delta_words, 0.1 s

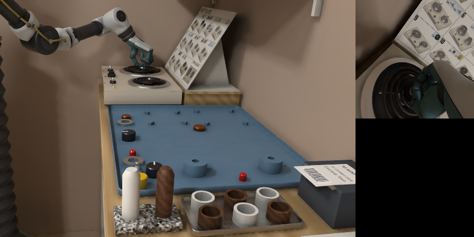R -124 294 1488, 3 100 3, 97 -4 24, 0, tips 16 42 105, 20 51 106, 6 44 66, -10 40 59, -21 40 53. Base. Camera 369, 2 32 95, 100 -6 0

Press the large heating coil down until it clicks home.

R left 2 down 27 near 3 tipnear 2 tipleft 2t508529474i507472474m500500497r500501498l500501499 B500500500
